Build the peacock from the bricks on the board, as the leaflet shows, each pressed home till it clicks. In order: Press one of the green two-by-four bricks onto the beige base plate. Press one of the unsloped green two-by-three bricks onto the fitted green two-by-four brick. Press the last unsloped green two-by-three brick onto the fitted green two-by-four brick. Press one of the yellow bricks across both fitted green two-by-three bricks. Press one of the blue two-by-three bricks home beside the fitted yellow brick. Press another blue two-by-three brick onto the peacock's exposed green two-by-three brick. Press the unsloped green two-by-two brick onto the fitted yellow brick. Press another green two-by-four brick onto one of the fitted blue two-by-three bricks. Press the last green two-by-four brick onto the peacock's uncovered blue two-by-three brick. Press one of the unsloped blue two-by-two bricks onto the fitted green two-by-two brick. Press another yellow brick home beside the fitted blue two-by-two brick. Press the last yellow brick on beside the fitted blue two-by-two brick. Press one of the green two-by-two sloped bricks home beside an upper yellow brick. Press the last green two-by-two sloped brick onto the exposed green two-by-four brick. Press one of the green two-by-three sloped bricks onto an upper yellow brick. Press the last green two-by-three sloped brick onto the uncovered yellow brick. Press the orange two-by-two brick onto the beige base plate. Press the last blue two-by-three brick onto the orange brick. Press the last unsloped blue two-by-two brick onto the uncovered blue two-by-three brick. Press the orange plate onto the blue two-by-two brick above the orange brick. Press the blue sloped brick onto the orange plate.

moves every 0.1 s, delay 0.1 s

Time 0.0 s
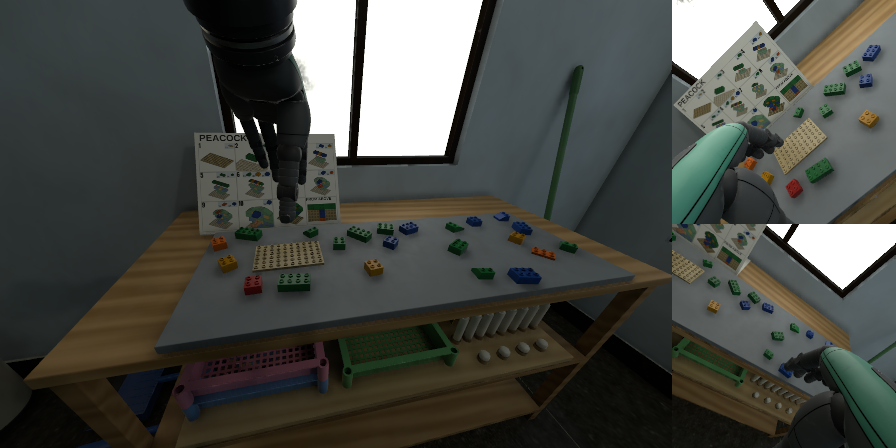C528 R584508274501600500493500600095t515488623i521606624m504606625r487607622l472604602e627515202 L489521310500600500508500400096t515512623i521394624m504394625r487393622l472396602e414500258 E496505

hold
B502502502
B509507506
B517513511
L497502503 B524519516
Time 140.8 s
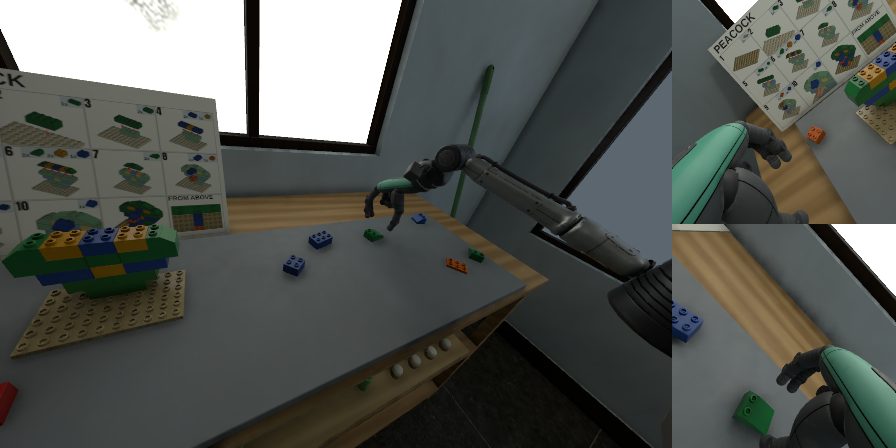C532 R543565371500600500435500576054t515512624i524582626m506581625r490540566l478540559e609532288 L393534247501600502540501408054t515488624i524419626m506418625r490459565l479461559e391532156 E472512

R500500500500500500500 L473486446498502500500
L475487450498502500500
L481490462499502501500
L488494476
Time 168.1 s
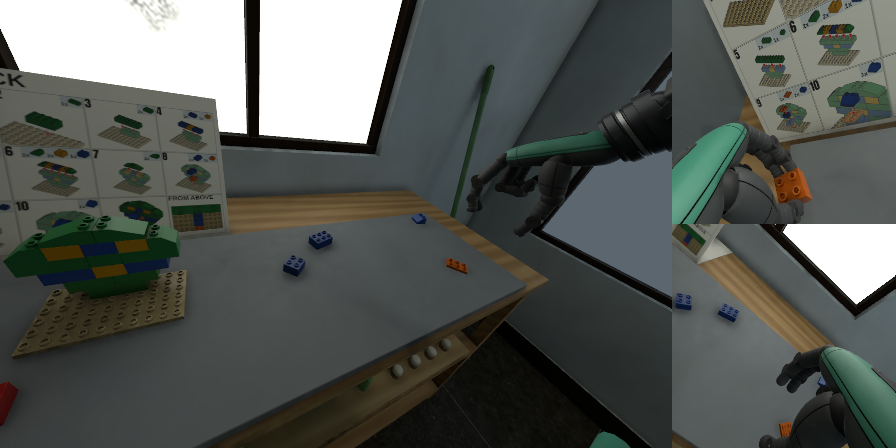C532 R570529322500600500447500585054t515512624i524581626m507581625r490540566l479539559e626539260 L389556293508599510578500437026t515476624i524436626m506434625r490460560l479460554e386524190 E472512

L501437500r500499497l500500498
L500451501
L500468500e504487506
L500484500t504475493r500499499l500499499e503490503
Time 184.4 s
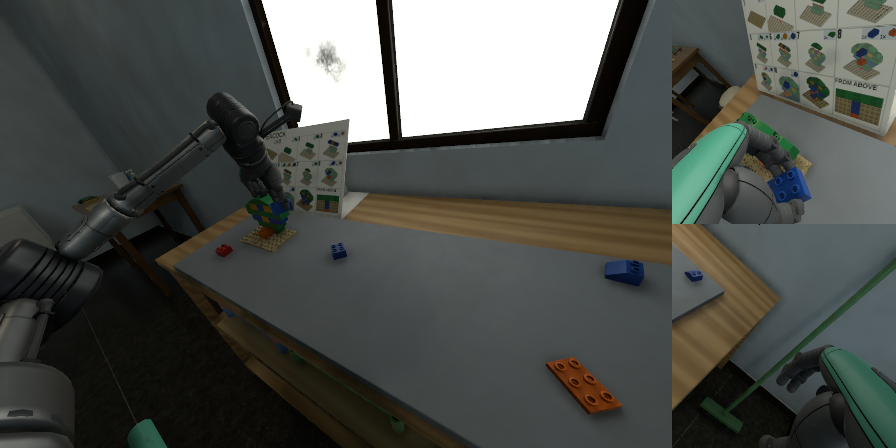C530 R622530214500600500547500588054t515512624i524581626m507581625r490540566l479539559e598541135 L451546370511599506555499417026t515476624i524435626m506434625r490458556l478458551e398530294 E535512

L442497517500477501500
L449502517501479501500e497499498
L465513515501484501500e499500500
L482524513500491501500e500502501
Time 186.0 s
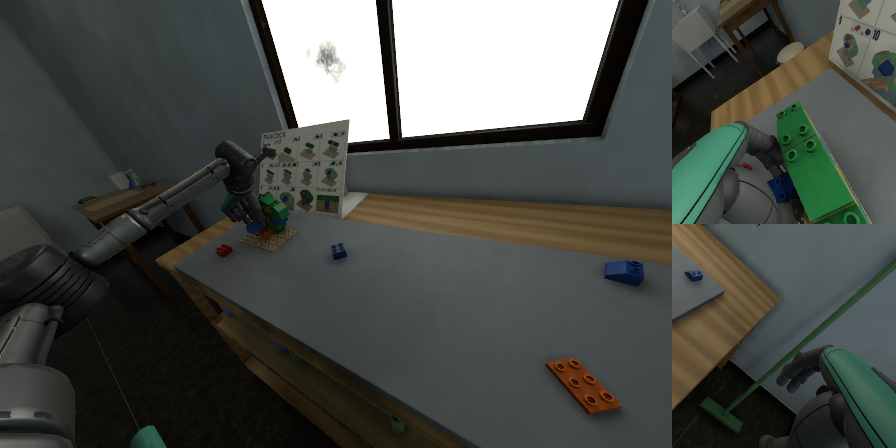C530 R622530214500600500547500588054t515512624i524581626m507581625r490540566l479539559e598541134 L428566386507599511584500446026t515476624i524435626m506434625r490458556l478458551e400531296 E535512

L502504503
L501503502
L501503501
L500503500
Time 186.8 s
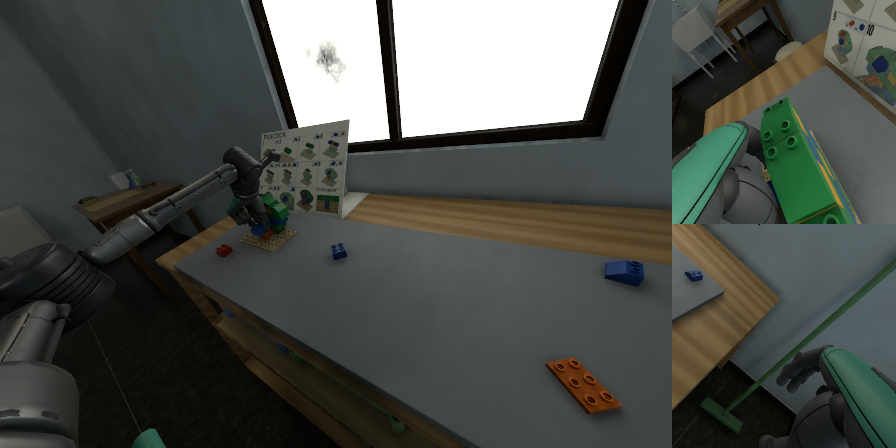C530 R622530214500600500547500588054t515512624i524581626m507581625r490540566l479539559e598541135 L429569387507599511584500446026t515476624i524435626m506434625r490458556l478458551e401532297 E535512

L499510501
hold
L499507500
hold
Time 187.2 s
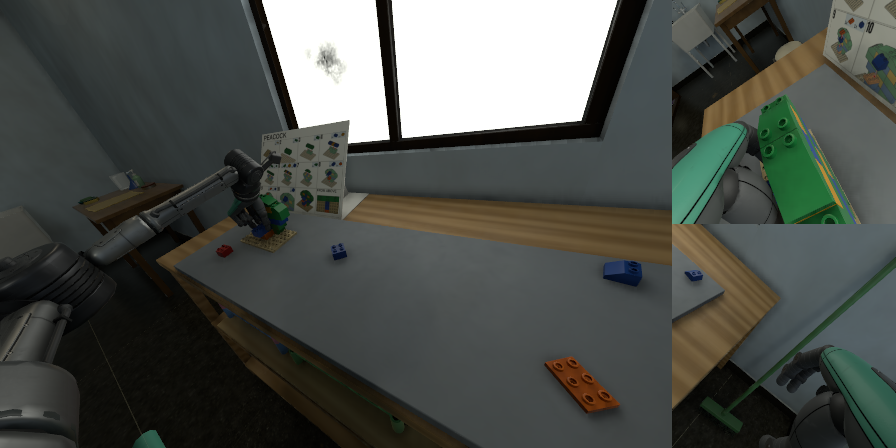C530 R622531214500600500547500588054t515512624i524581626m507581625r490540566l479539559e598541135 L429570388507599511584500446026t515476624i524435626m506435625r490458556l478458551e401532297 E535512

hold
L499504500t500487497i499507498m500505498
L499502500500500500500t500501500i500501500m500501500
L500501500i500499500m500499500
L500498500t500501500i500498500m500498500
L499491498t500501500i500497500m500497500
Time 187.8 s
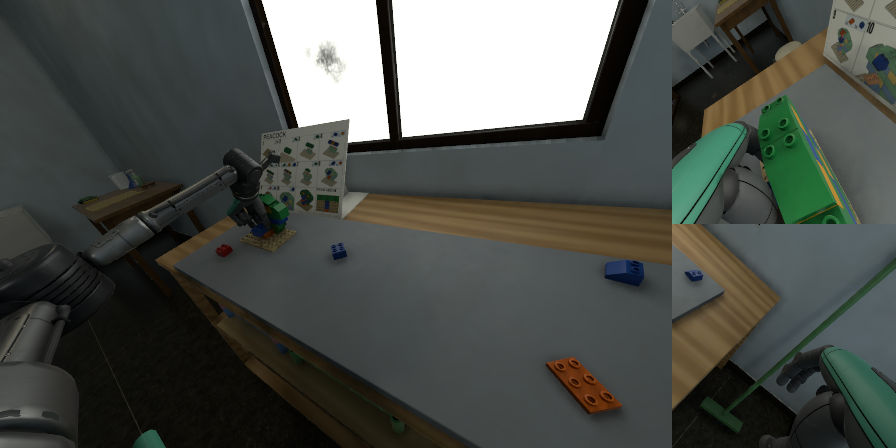C530 R622530214500600500547500588054t515512624i524581626m507581625r490540566l479539559e598541135 L429569387507599511584500446030t515479624i524434626m506433625r490458556l478458551e400532296 E535512

L497481496t500502500i500497500m500497500
L495465493t500508500i500490500m500492500r500500503l500501503
L494452490t500511500i500486499m500488500r500501504
L496448487500501500500t500507500m500489500r501503504l501502506e499489499
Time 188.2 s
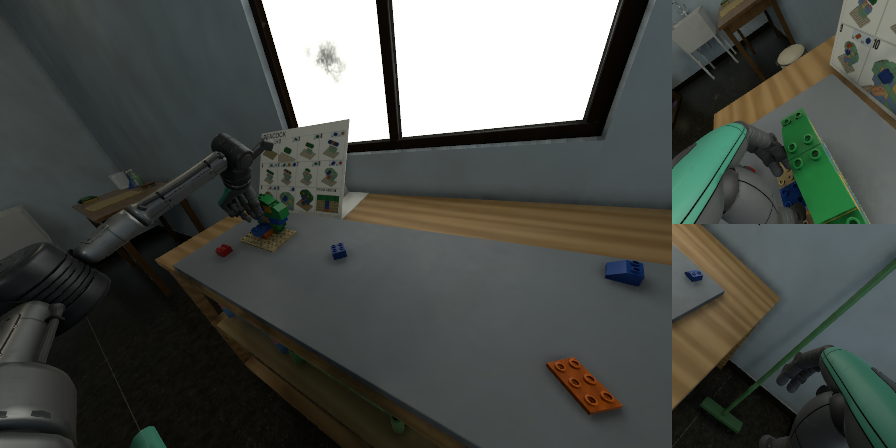C530 R622530214500600500547500588054t515512624i524581626m507581625r490540566l479539559e598541135 L427555384507599511584500446045t515485624i524425626m506425625r490458558l478459553e400530296 E535512

Re501501500 L503454485499504501500i500494500r500500504l501501503e501489499
L520471481499510502500r500500504e501494499
L536491477498515502500r500500504l500500502e500499499
L547504475498519503500r500501503e499500499
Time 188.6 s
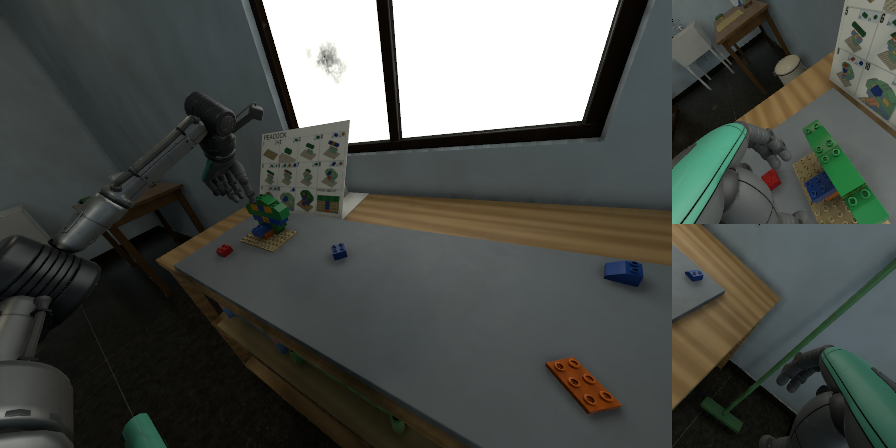C530 R622530214500600500547500588054t515512624i524581626m507581625r490540566l479539559e598541135 L435542376507599509576501435054t515488624i524419626m506419625r490459563l478460556e399527295 E535512

L553512473498521503500r500500502e501500501
L556515472497522502500r500500502l500500502e504499503
L557515473497522502500
L557515473498522503500
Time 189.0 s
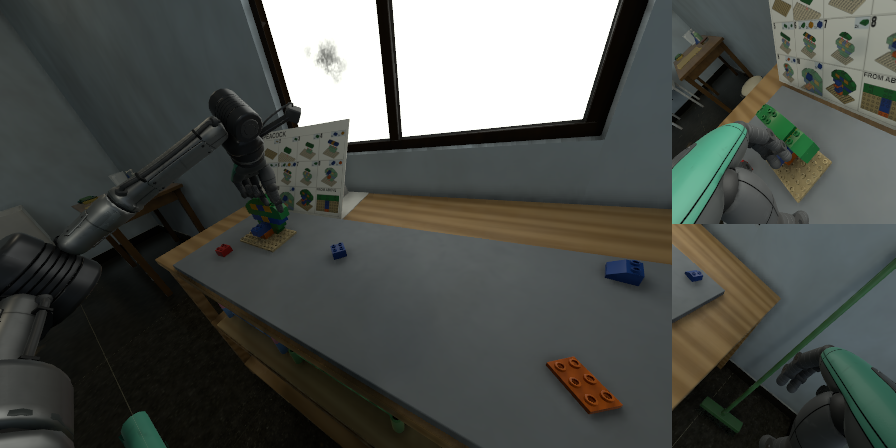C530 R622530214500600500547500588054t515512624i524581626m507581625r490540566l479539559e598541135 L461548363503600504548502412054t515488624i524419626m506419625r490460566l478461559e401527296 E535512

L556516473497522503500l501500501
L551517474497521502500
L545520477498518501500e513497509
L531526484499513501500e507499506
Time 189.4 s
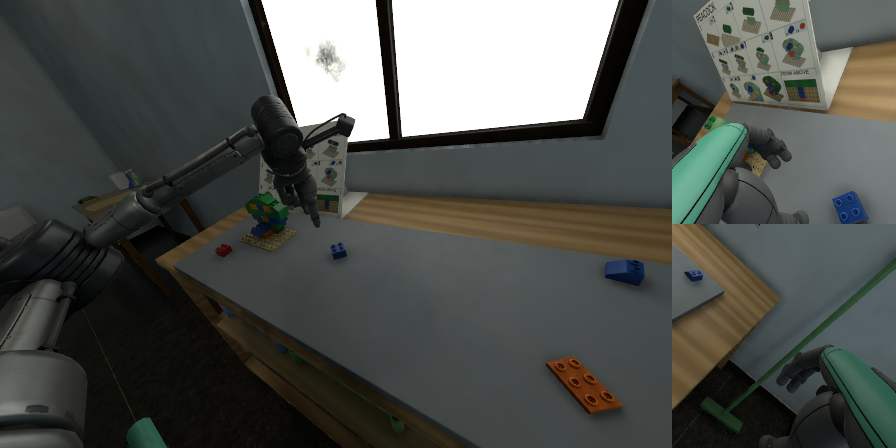C530 R622530214500600500547500588054t515512624i524581626m507581625r490540566l479539559e598541135 L482557353500600501521501402054t515488624i524419626m506419625r490460566l479461560e407526301 E535512

L518529491499507500500
L507525497
L501516500
L499508500
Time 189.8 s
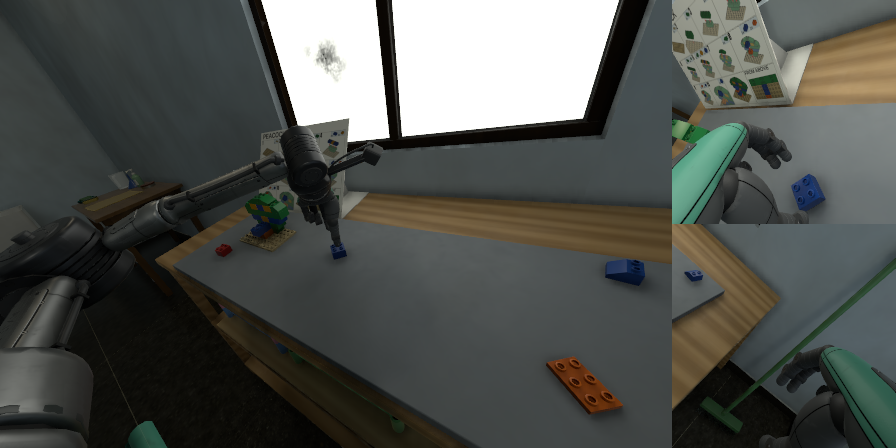C530 R622530214500600500547500588054t515512624i524581626m507581625r490540566l479539559e598541135 L485565351500600500517500402054t515488624i524419626m506419625r490460566l479461560e408527301 E535512

hold
L500500500500501500500
L500500500
hold
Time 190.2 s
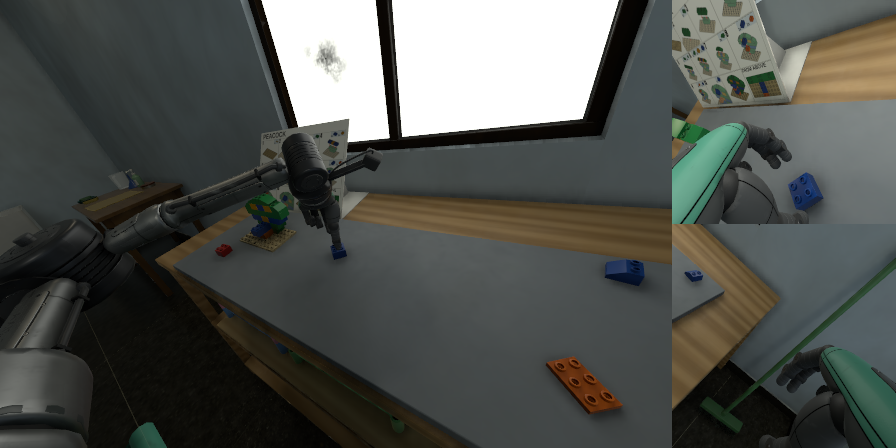C530 R622530214500600500547500588054t515512624i524581626m507581625r490540566l479539559e598541135 L485566351500600500517500401054t515488624i524419626m506419625r490460566l479461560e408527301 E535512

L500501500t500497500i500503500m500503500
L499507500500499500500t500495500i500505500m500505500
L499515501t500495500
L499520501500499500500t500495500i500506500m500505500
L500519500t500496500i500506500m500505500
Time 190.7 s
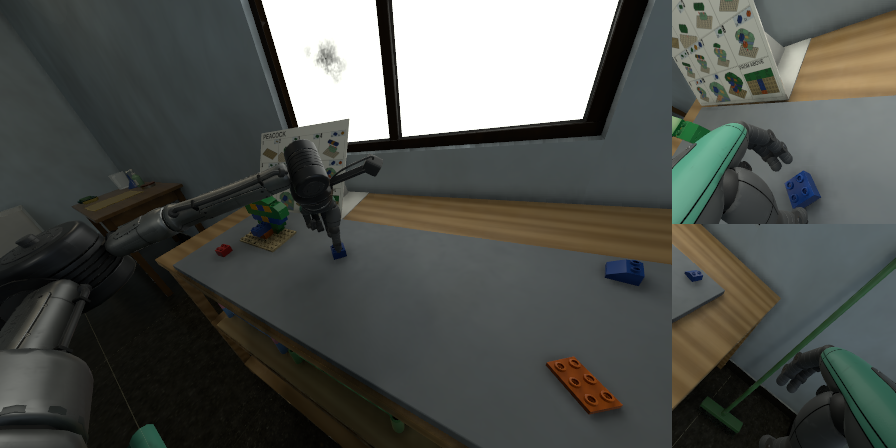C530 R622530214500600500547500588054t515512624i524581626m507581625r490540566l479539559e598541135 L485571352500600500517500402045t515483624i524423626m506423625r490460566l479461560e407529302 E535512

L500512500t500496500i500506499m500505500
L500505500t500496500i500507500m500505500
Lt500496500i500506500m500505500
Lt500496500i500505500m500505500
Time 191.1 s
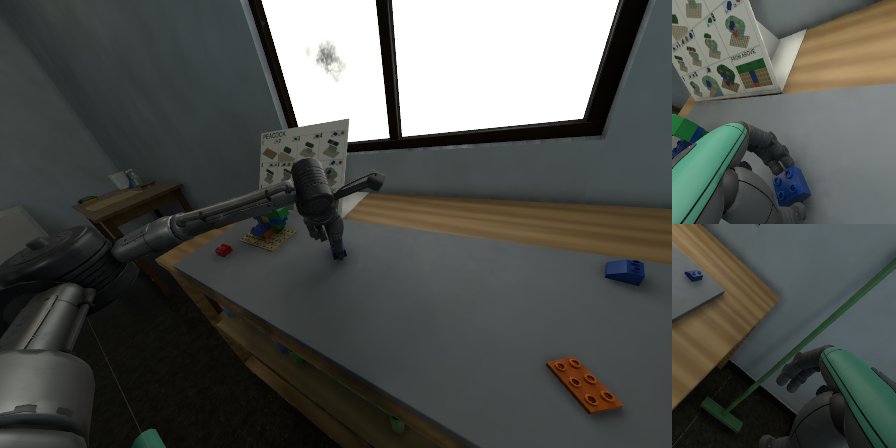C530 R622530214500600500547500588054t515512624i524581626m507581625r490540566l479539559e598541135 L485575352500600500518500402034t515479624i524431626m506429625r490460566l479461560e407530302 E535512

Lt500496500i500506500m500505500
Lt499500500i500501500m500505500
Lt500495499i500503499m500501499
Lt501485497i499506498m500504498r500500498l500500498
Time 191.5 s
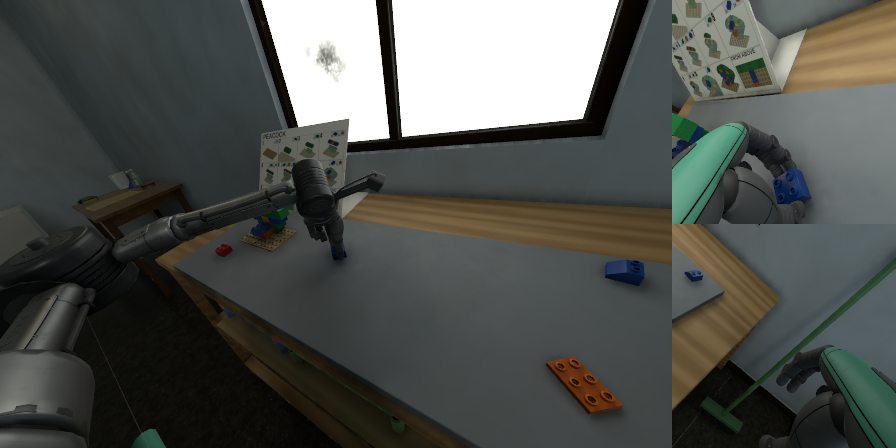C530 R622530214500600500547500588054t515512624i524581626m507581625r490540566l479539559e598541135 L485575352500600500518500402029t515478625i524434626m506434626r490460566l479461560e407530302 E535512

Lt502476493i498510496m500508496r500500497
Lt502475492i498512496m500510496l501500497
L500498500t502475493i498514496m500512496r500500497
L499490500r500500497l501499498
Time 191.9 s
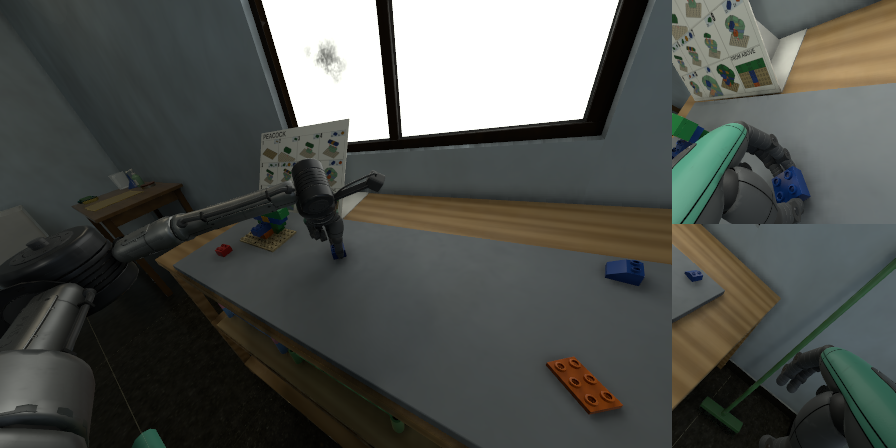C530 R622530214500600500547500588054t515512624i524581626m507581625r490540566l479539559e598541135 L485575352500600500518500402026t515475624i524434625m507433625r490460563l479461557e407530302 E535512

L497481501500499500500m499512496l500500498
L487471505500495500500r500500497l500500498
L474465511500491500500
L459467518500485500500t503475492r500500497l500499498e488494492
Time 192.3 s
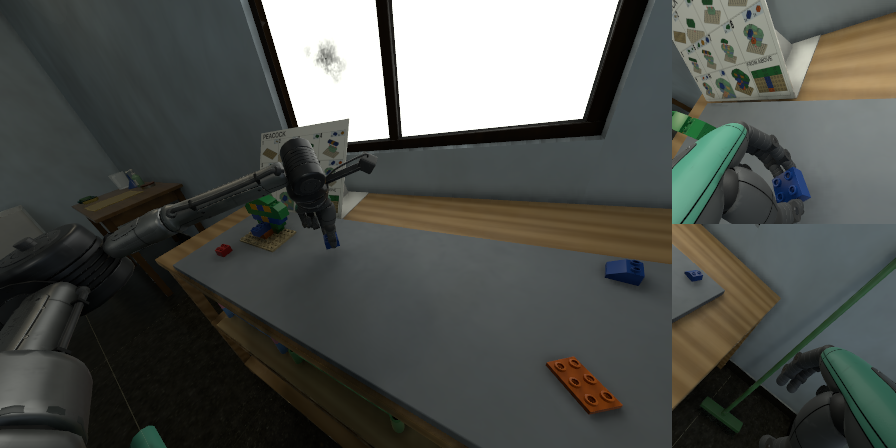C530 R622530214500600500547500588054t515512624i524581626m507581625r490540566l479539559e598541135 L479564354500600500525500403026t515476624i524435626m506434625r490460560l479460554e406528300 E535512

L448473524500481500500
L442477526500479500500
L441479526500478501500r500499498l500499498
L441479527500478501500
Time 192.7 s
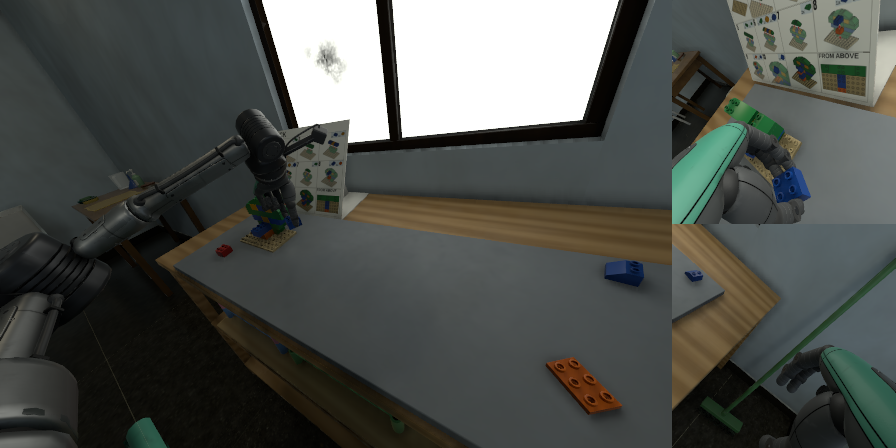C530 R622530214500600500547500588054t515512624i524581626m507581625r490540566l479539559e598541135 L452552366501600500556499417026t515475624i524435626m506434625r490459558l478459552e401528296 E535512

L442479527500478501500
L443480526500479501500r499499499
L447484525501481501500e504494502
L462499522501485501500e505496503
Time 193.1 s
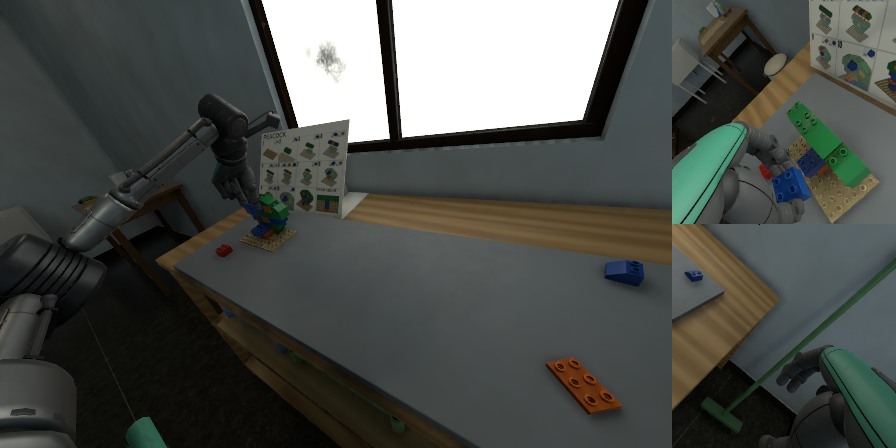C530 R622531214500600500547500588054t515512624i524581626m507581625r490540566l479539559e598541135 L431546376501600499576499435026t515475624i524435626m506434625r490459556l478459551e401527296 E535512

L479514518501490501500r500498499e505500503
L494529515e503505504
L503534512e502506504
L505529508e502504503
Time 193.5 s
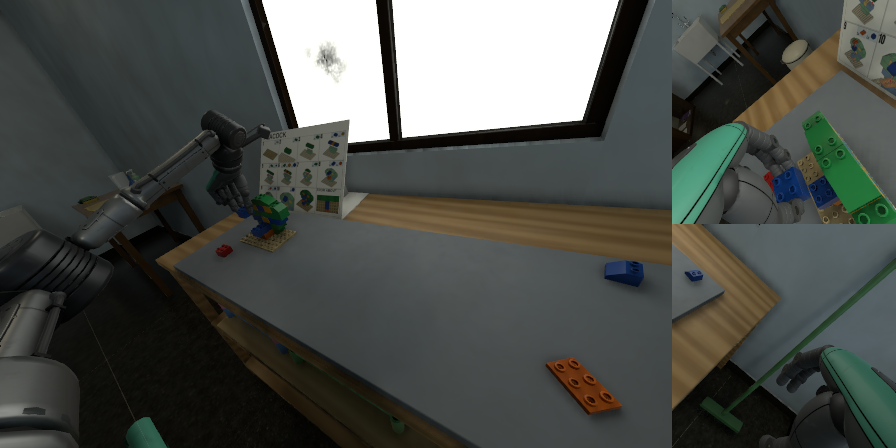C530 R622530214500600500547500588054t515512624i524581626m507581625r490540566l479539559e598541135 L426555382500600499582499442026t516475624i524435626m506434625r490457556l478459551e402528298 E535512

L504518505
L502507502
L500503500500499500500
hold
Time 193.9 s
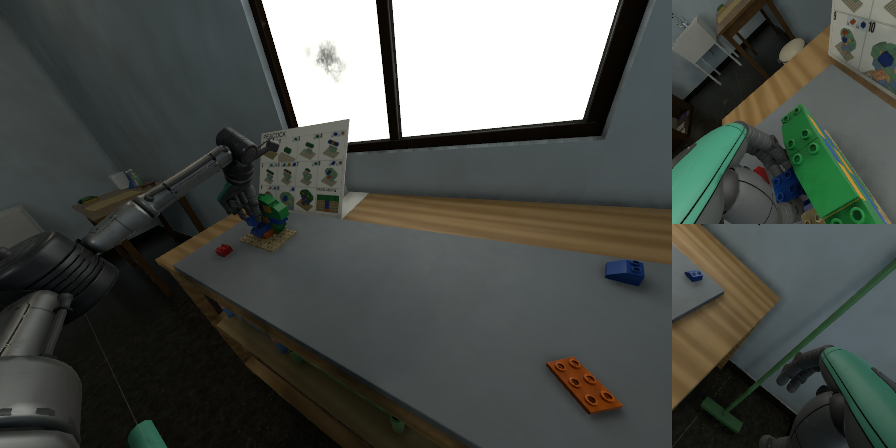C530 R622530214500600500547500588054t515512624i524581626m507581625r490540566l479539559e598541135 L427561384500600500582500443026t516475624i524435626m506434625r490457556l478459551e403529298 E535512

hold
L500503500500499500500
L500507500500498500500
L500507500500498500500
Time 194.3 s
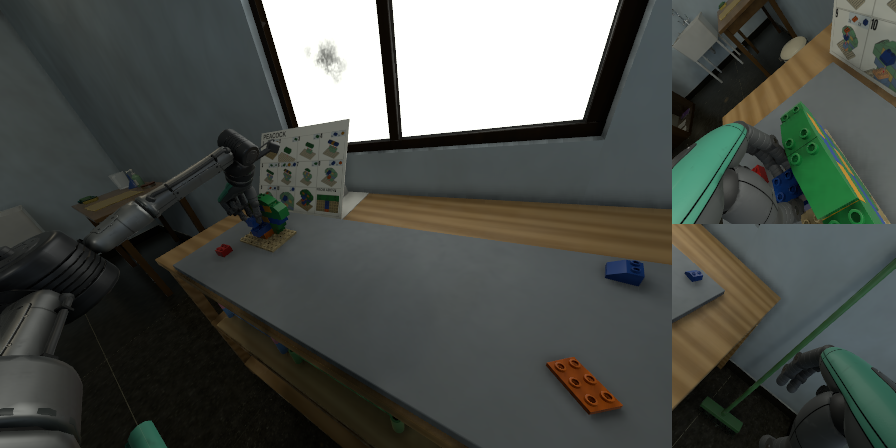C530 R622530214500600500547500588054t515512624i524581626m507581625r490540566l479539559e598541135 L427562384500600500583500444026t516475624i524435626m506434625r490457556l478459551e403529298 E535512

L500504500
L500502500
L500502500
L499504500
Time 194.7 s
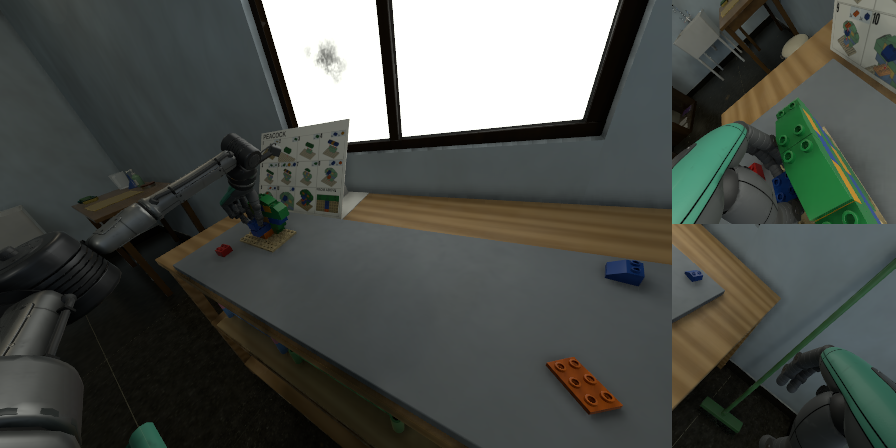C530 R622530214500600500547500588054t515512624i524581626m507581625r490540566l479539559e598541135 L427564384500600500584500445026t516475624i524435626m506434625r490457556l478459551e403529298 E535512

L499506501t501476493
L499508501
L499510501
L499509501
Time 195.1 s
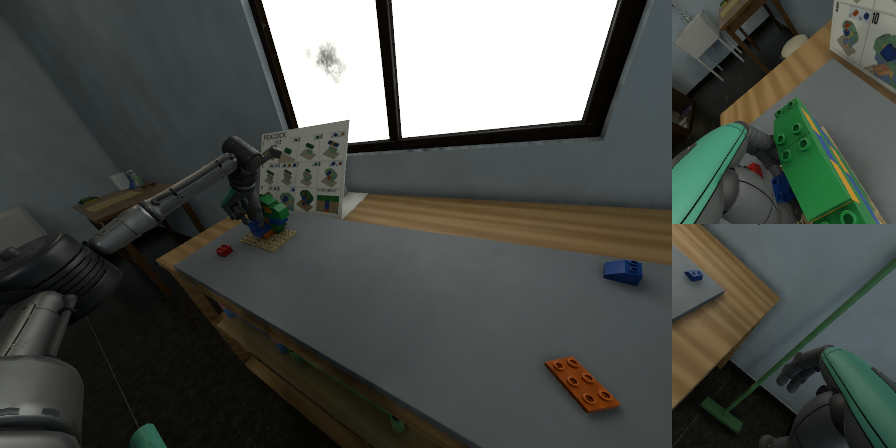C530 R622530214500600500547500588054t515512624i524581626m507581625r490540566l479539559e598541135 L427565385500600500583500445026t515476624i523435625m506434625r490457556l478459551e403530299 E535512

L499507501499500500500
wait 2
L500504501t501487497i499507498m500505498
L500502500500500500500t501500500i500501500m500501500
L500501500t500501500i500499500m500499500
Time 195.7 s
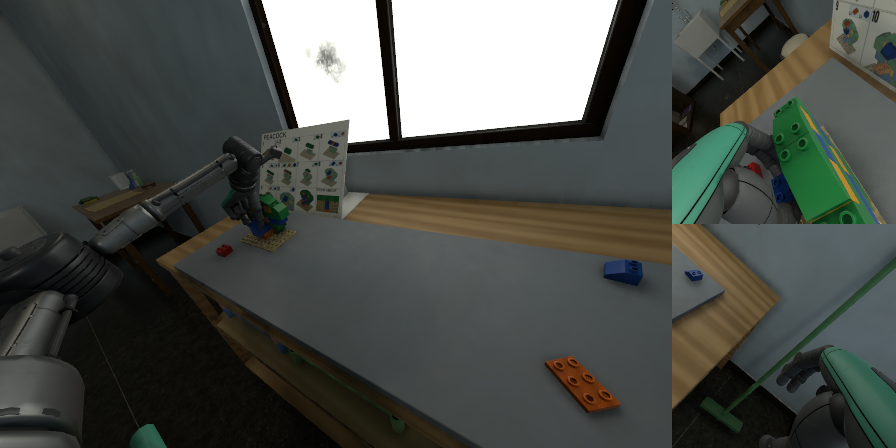C530 R622530214500600500547500588054t515512624i524581626m507581625r490540566l479539559e598541135 L427565384500600500584500445028t515477624i523434626m506434625r490457556l478459551e403530299 E535512

L500499499t500501500i500498500m500498500
L498493497t500501500i500498500m500498500
L496486494t500502500i500497500m500497500
L493478490t500508500i500490500m500492500r500502504l500501502
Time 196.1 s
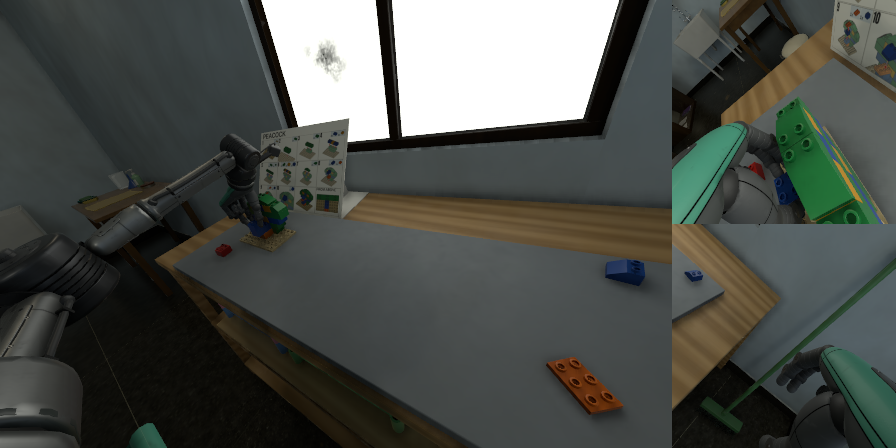C530 R622530214500600500547500588054t515512624i524581626m507581625r490540566l479539559e598541135 L426562383500600500584500445032t515479625i523432626m506431625r490457556l478459551e402529298 E535512

L491473487t500512500i500486500m500487500r500501504l501502505
L492477489t500511500i500486500m500487500r500502507l500501504
L494485492m500491500
L497493496r500500503l500500502
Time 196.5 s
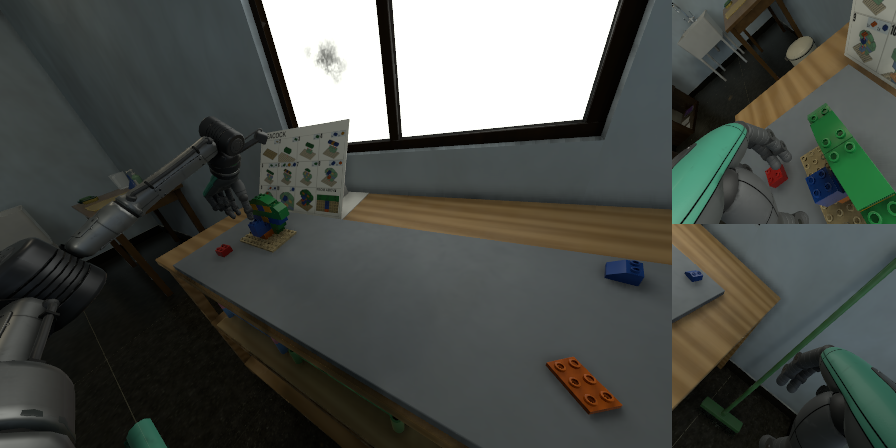C530 R622530214500600500547500588054t515512624i524581626m507581625r490540566l479539559e598541135 L423553379500600500584500445058t515490625i524417626m506417625r490459562l478460556e400529295 E535512

Lr500500502
Lr500500502
Ll500500502
hold
Lt500502500i499497500m500505499r500500501
Lt500508501i497490501m499521490
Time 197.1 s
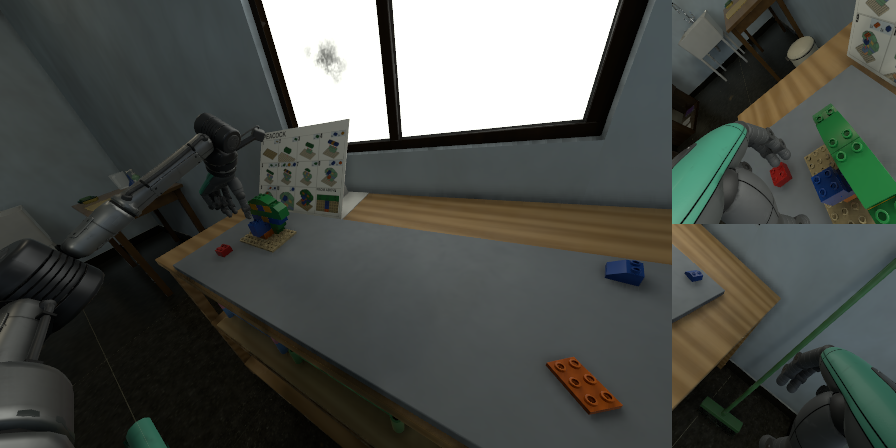C530 R622530214500600500547500588054t515512624i524581626m507581625r490540566l479539559e598541135 L423552378500600500584500445061t515492625i523414626m506419624r490459565l478460558e399529295 E535512

Lt500516500i494485500m499534472
Lt500518499i494485499m500533457l501501501
Lt500513498i494489497m501520464
Li498494498m500507481
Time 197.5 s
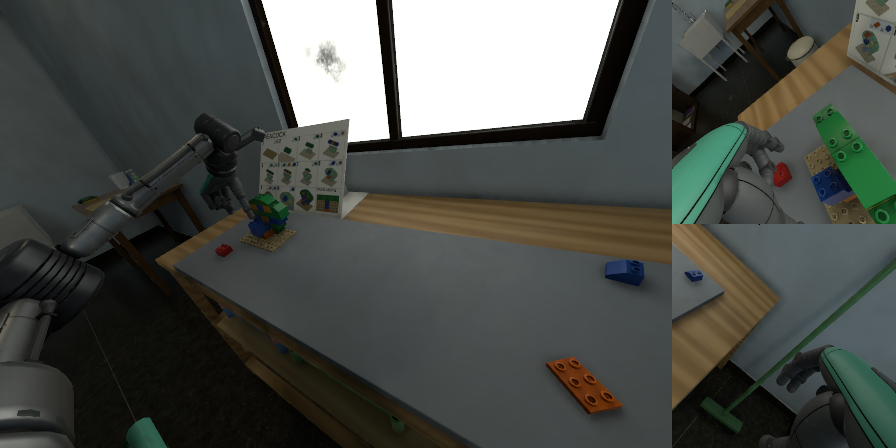C530 R622530214500600500547500588054t515512624i524581626m507581625r490540566l479539559e598541135 L423552378500600500584500445069t515510624i517398625m505455584r490459566l479461559e399529295 E535512

Li498497498m501502493
Lm500500494
hold
Lm500500497
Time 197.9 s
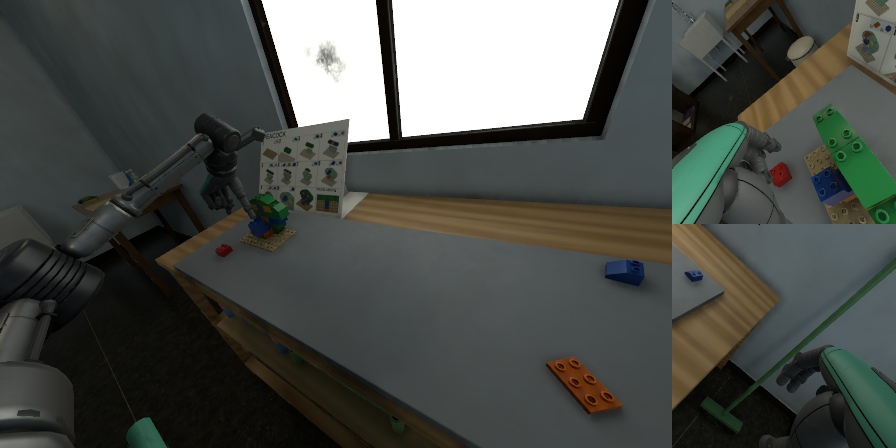C530 R622530214500600500547500588054t515512624i524581626m507581625r490540566l479539559e598541135 L423552378500600500584500445070t515512623i515399625m506456575r490459566l479461559e399529295 E535512

hold
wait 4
L507500493500504500500t500495501i501500500
L516502486500509500500t500489501i500506500
L529504476500516500500t500485501i500510500
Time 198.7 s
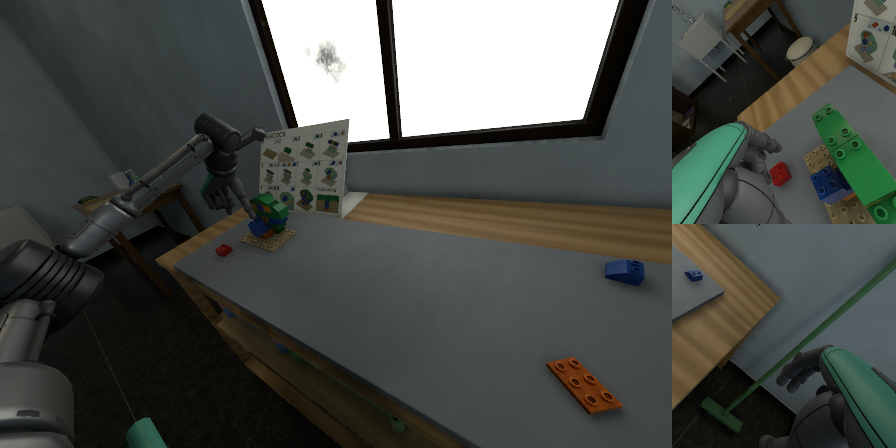C530 R622530214500600500547500588054t515512624i524581626m507581625r490540566l479539559e598541135 L425552376500600500581500442066t515509624i515400626m506456574r490459566l479461559e398530294 E535512

L540506467500523500500t500487497
L547507460500526499500t500489491i500510491
L550507458499528499500t501487483i500512484
L551507458499529500500i501511483
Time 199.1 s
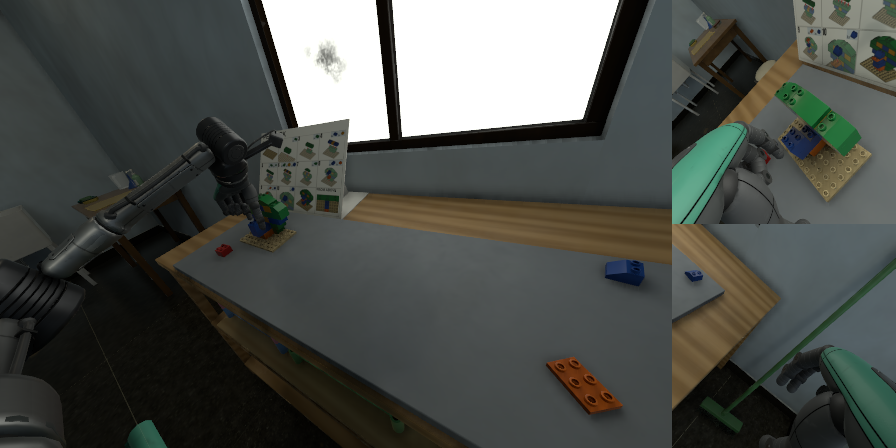C530 R622530214500600500547500588054t515512624i524581626m507581625r490540566l479539559e598541135 L443555362500600501557501418041t515492619i515414622m506456574r490459566l479461559e393533289 E535512

L551507458499529500500t500495491i500502492
L551508458499529499500t499500499i500499500
L551507458499529499500t500496499i500503500m500500499r500500499l500500499
L551507457499529499500t500499499i500502498m501500500r500501500l500499500
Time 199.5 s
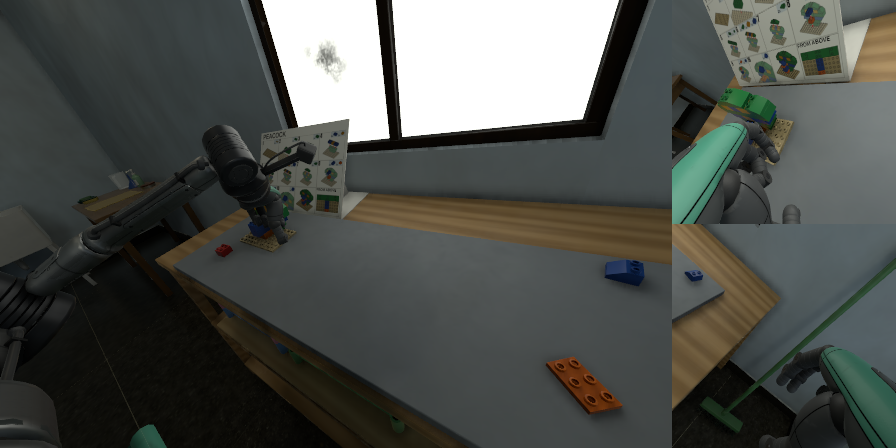C530 R622530214500600500547500588054t515512624i524581626m507581625r490540566l479539559e598541135 L465559344500600501518501402032t516485608i515420610m506456574r490459566l479461559e393533289 E535512

L552507457499529499500t500497499i500503499e509494510
Re500499499 L552507458499529499500t501493498i501507497m500500497r500500498l500499498e512490512
Re501500500 L552507458499529499500t500501500i500500499m499500500r500500501l500501500e516488515
L551508458499529499500r500500501l500501501e521488518
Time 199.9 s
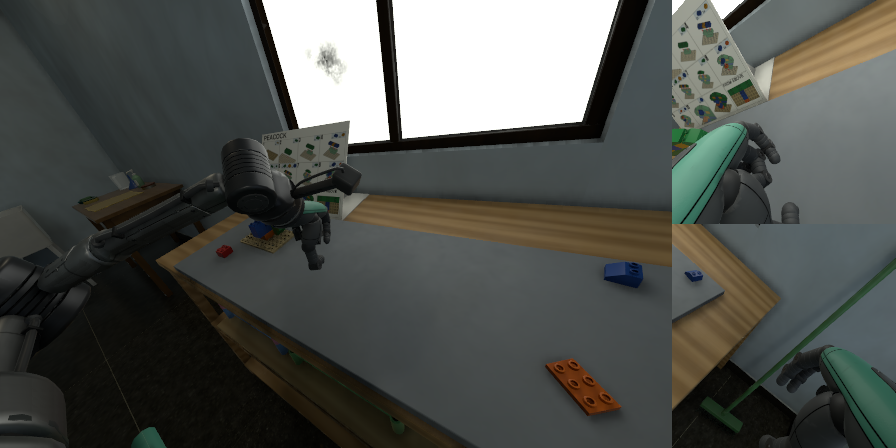C530 R622531214500600500547500588054t515512624i524581626m507581625r490540566l479539559e598542135 L487563326500600500475500403023t516479606i516426608m507456572r490460565l479460558e398530295 E535512

L551508458499529499500m500500502l500500501e526488520
L552507458500529499500l500500501e531487522
L552507458500529499500e536487523
Re500499498 L552507458500529499500e541487522
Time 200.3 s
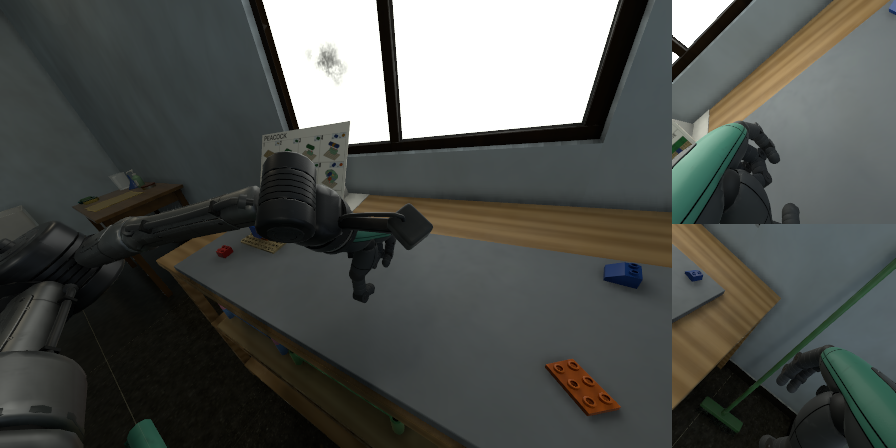C530 R622531214500600500547500588054t515512624i524581626m507581625r490540566l479539559e598542135 L509566308499600500437500423029t516483607i516423608m506456574r490460566l478461560e412524304 E535512

L552507458499529499500e545488519
L551507458499528499500e549491517
L551506458500528499500e553493514
L550507459500528499500e553498511
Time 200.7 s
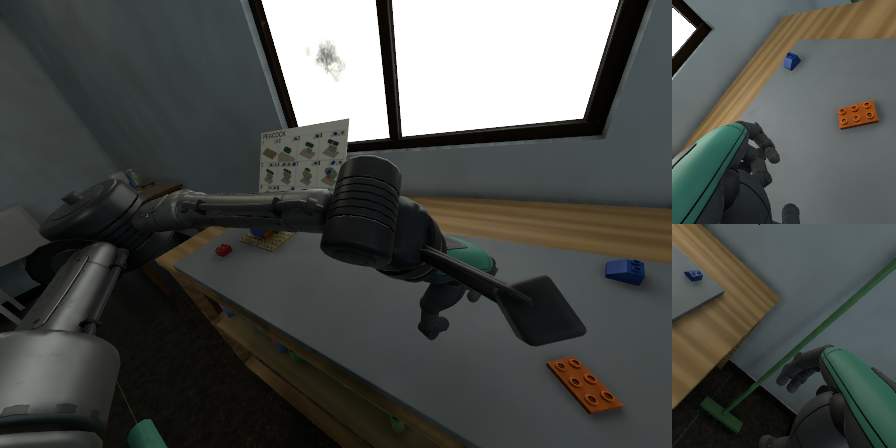C531 R622530213500600500547500588054t515512624i524581626m507581625r490540566l479539559e598541135 L531568290499600500410499456029t516484607i516423608m506456574r490460566l478461560e433519311 E535512

L547506462499526499500e551498506
L535504472499519499500
L522503482499512499500
L511501492500506498500
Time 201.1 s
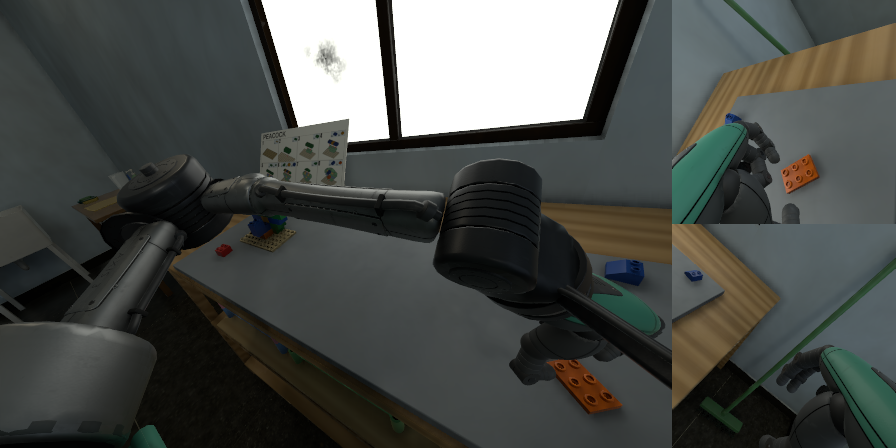C530 R622530214500600500547500588054t515512624i524581626m507581625r490540566l479539559e598541135 L548571276499600500401499487029t516484607i516423608m506456574r490460566l478461560e450519313 E535512

L504500498
hold
hold
L502507502
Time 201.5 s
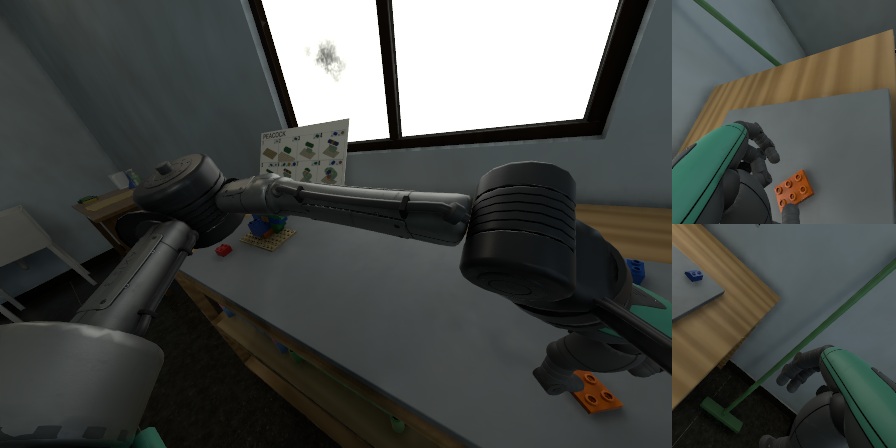C530 R622530214500600500547500588054t515512624i524581626m507581625r490540566l479539559e598541135 L550571275500600500400500490029t516484607i516423608m506456574r490460566l478461560e451519313 E535512

L503515504
L502517503
L500514501
L500511500500499500500
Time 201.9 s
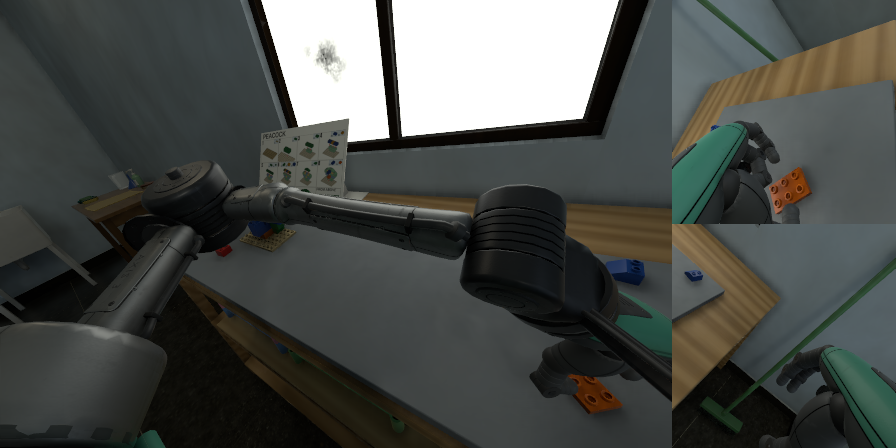C530 R622530214500600500547500588054t515512624i524581626m507581625r490540566l479539559e598541135 L551577276500600500400500490029t516484607i516423608m506456574r490460566l478461560e451522313 E535512

L500509500
L500505500
hold
hold
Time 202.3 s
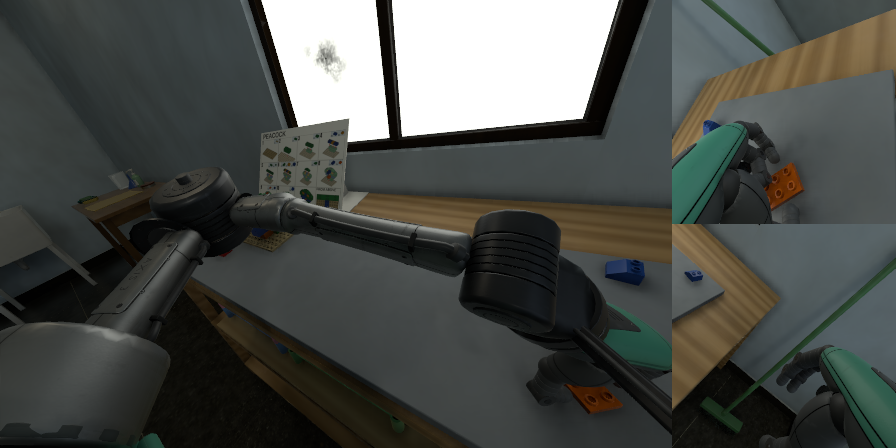C530 R622530214500600500547500588054t515512624i524581626m507581625r490540566l479539559e598541135 L551580276500600500401500489029t516484607i516423608m506456574r490460566l478461560e452524314 E535512

Lt500496499i500503500
Lt501494499i501505500
hold
Li501505500
Li500505500
